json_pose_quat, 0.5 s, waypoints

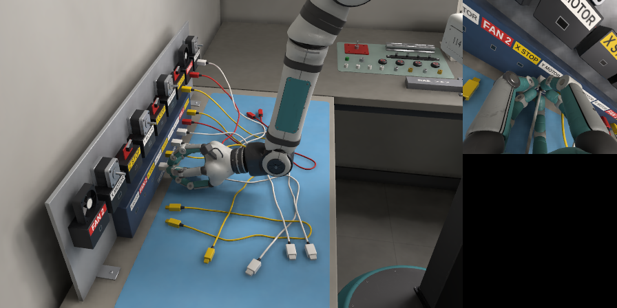R 751 -127 49, 92 -30 -24, -36 -88 -30, 21, tips 0 -19 145, 14 -4 145, 10 15 145, -11 15 144, -14 -4 145. Camera 722 709 688, -10 -80 -59, -99 14 -1
{"arm": {"position": [0.751, -0.127, 0.049], "rotation": [0.000, 0.749, -0.243, 0.617], "gripper": 0.021, "thumb": [0.000, -0.019, 0.145], "index": [0.014, -0.004, 0.145], "middle": [0.010, 0.015, 0.145], "ring": [-0.011, 0.015, 0.144], "little": [-0.014, -0.004, 0.145]}}

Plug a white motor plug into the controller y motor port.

{"arm": {"position": [0.749, -0.125, 0.050], "rotation": [0.000, 0.748, -0.243, 0.618], "gripper": 0.041, "thumb": [0.000, -0.027, 0.147], "index": [0.027, -0.008, 0.146], "middle": [0.018, 0.024, 0.147], "ring": [-0.017, 0.024, 0.147], "little": [-0.027, -0.009, 0.147]}}
